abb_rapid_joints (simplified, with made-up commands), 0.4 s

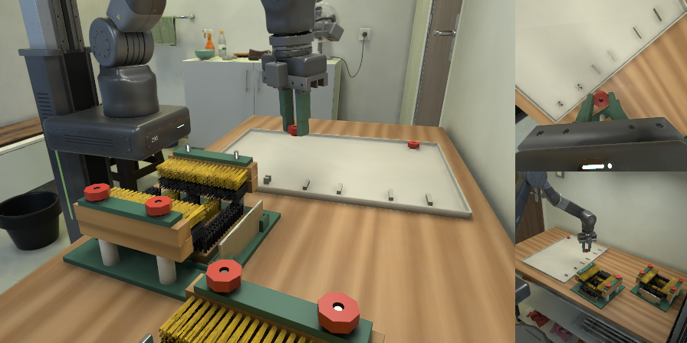R joints 18 44 79 7 55 -77, 563 -208 138, 6 9 -99, 82 -58 0, 27. Torso joints 434. Base. Camera 693 -799 301, -30 88 -38, 95 32 -1
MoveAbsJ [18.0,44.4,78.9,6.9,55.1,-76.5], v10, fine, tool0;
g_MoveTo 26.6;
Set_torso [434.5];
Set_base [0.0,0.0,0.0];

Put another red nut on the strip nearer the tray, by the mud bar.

MoveAbsJ [27.9,42.3,80.0,6.6,58.1,-98.3], v300, fine, tool0;
g_MoveTo 14.7;
